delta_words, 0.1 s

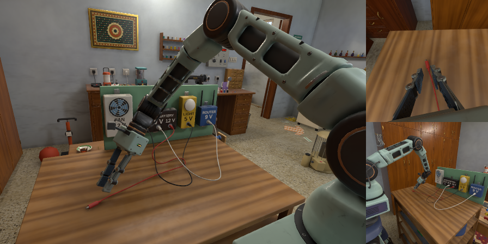R -218 402 517, -42 79 -44, -73 0 69, 26. Base. Camera 470, 2 33 94, 100 -6 0

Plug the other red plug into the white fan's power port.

R left 6 down 8 near 5 tipaway 0 B500500500
